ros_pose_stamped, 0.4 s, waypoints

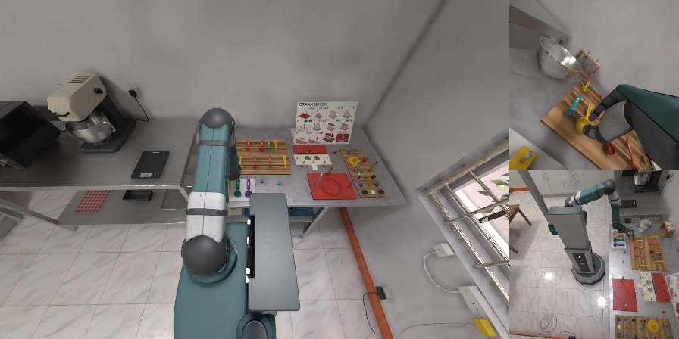R 55 -554 81, -3 -28 -96, -1 -96 28, 3, tips 15 34 124, 16 60 125, 7 43 74. Base. Head -90 53. Camera -60 99 922, 0 -60 -80, -100 0 0
pose: {position: {x: 0.0546, y: -0.5543, z: 0.0809}, orientation: {x: 0.990, y: -0.005, z: -0.015, w: 0.141}}
gripper: {position: 0.0029}
thumb: {thumb_x: 0.0154, thumb_y: 0.0339, thumb_z: 0.1239}
index: {index_x: 0.0158, index_y: 0.0603, index_z: 0.1251}
middle: {middle_x: 0.0067, middle_y: 0.0432, middle_z: 0.0742}
base: {forward: 0.0000, left: 0.0000, turn_left: 0.000}
head: {pan: -1.572, tilt: 0.925}

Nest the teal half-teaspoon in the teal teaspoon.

pose: {position: {x: 0.0693, y: -0.7028, z: 0.0773}, orientation: {x: 0.986, y: -0.003, z: -0.003, w: 0.167}}
gripper: {position: 0.0031}
thumb: {thumb_x: 0.0156, thumb_y: 0.0342, thumb_z: 0.1239}
index: {index_x: 0.0159, index_y: 0.0595, index_z: 0.1252}
middle: {middle_x: 0.0066, middle_y: 0.0432, middle_z: 0.0743}
base: {forward: 0.0001, left: 0.0000, turn_left: 0.000}
